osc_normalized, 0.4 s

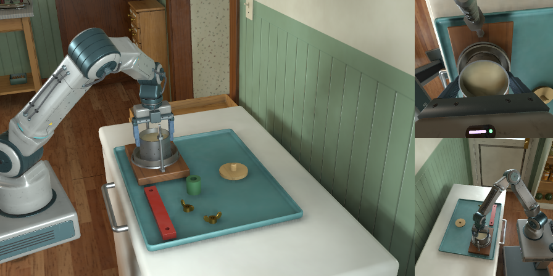R 483 59 99, 0 0 -100, 99 -17 0, 100. Camera -45 -1282 826, 42 79 -45, 88 -48 -2

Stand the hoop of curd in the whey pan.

[0.000, 0.000, 0.000, 0.000, 0.000, 0.000, -1.00]
